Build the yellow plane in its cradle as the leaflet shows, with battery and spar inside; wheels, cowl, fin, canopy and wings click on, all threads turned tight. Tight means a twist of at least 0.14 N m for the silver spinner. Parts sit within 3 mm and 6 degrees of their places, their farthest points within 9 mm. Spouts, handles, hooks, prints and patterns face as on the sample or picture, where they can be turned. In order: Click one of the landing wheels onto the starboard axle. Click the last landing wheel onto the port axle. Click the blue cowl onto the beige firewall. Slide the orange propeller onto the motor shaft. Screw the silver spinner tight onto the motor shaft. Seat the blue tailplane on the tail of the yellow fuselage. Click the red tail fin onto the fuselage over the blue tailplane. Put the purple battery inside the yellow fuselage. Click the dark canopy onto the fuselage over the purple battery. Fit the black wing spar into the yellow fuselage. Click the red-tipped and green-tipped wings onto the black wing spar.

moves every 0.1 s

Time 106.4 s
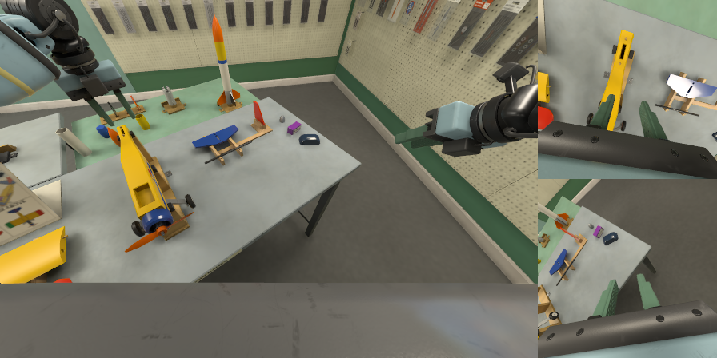C553 R579568330482579559597524497034e643547247 L400573358500600500578500562043e385537285 E500553

R530494512509500484500
R534492513509499485500
R535492513507499489500
R535492514505500493500 L500500500
R528494511503500496500
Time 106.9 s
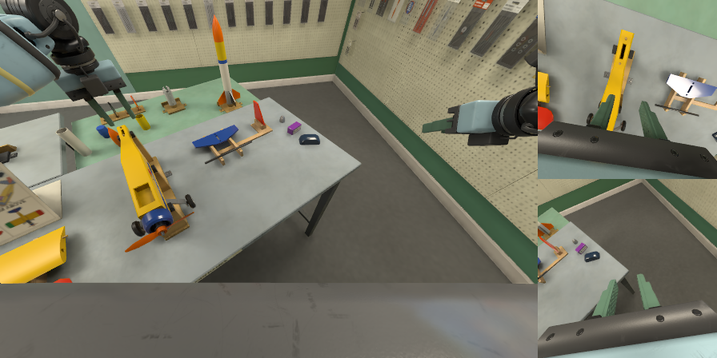C553 R595564336499572569600502500034e645545241 L400573358500600500578500562043e385537285 E500553

R518496507
R508498503
hold
R500500500
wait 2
B502498499
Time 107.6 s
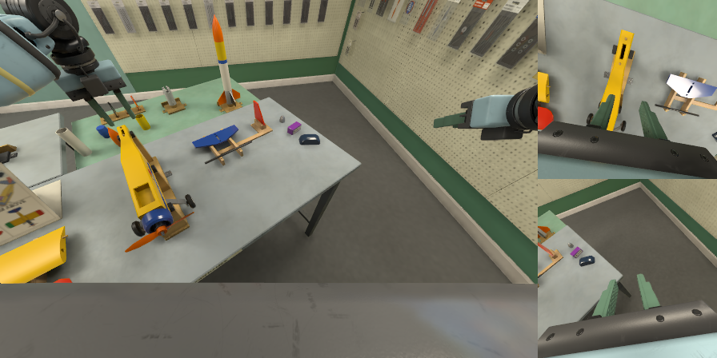C553 R602563339500571571600500500034e645544239 L400573358500600500578500562043e385537285 E500553

B505494498
B509490497
B512486495
B516482493
B519479492
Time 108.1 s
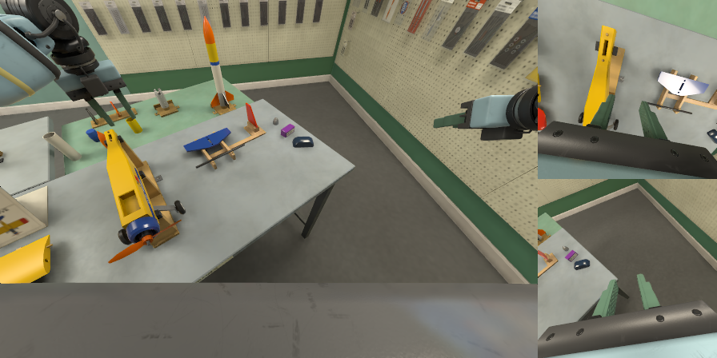C553 R602562339500571571600500500034e646544239 L400573358500600500578500562043e385537285 E500553

B522476491
B524473490
B527470488
B529467487
B531465487
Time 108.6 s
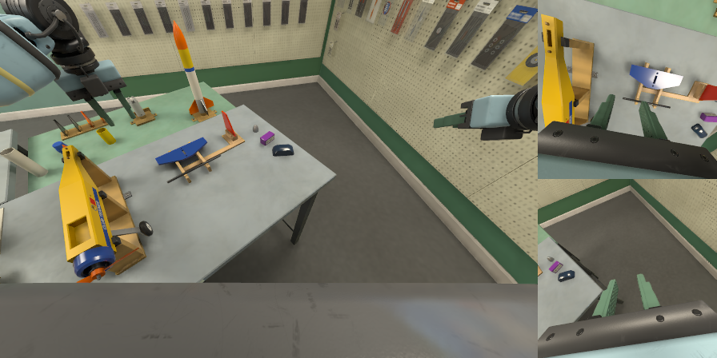C553 R602562339500571571600500500034e646544239 L400573358500600500578500562043e385537285 E500553

B532464487
B533464486
B533463485
B533462486
B534462486
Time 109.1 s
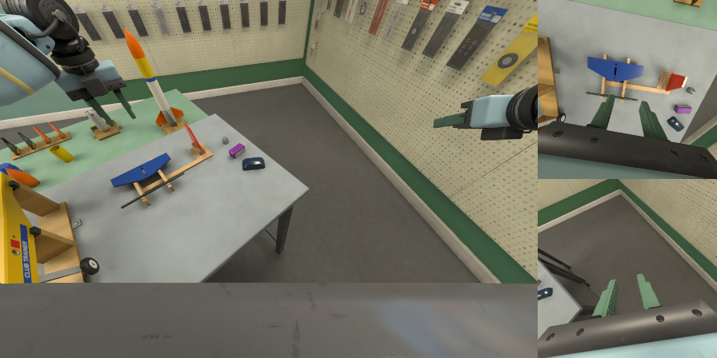C553 R602562339500571571600500500034e646544239 L400573358500600500578500562043e385537285 E500553

B533463486
B532464486
B530466487
B529468488
B527470489
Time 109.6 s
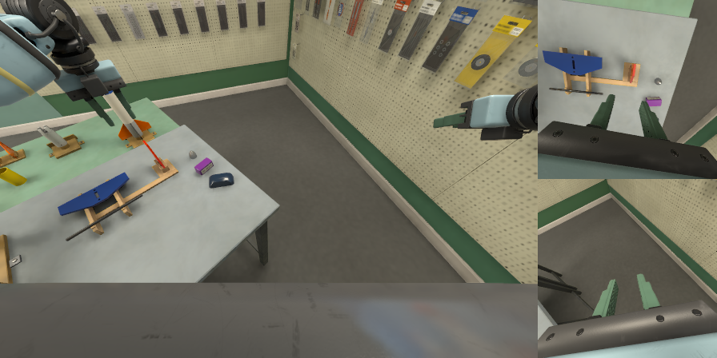C553 R602563339500571571600500500034e645544239 L400573358500600500578500562043e384537285 E500553

B525472489
B522475490
B519479492
B516483494
B512486495
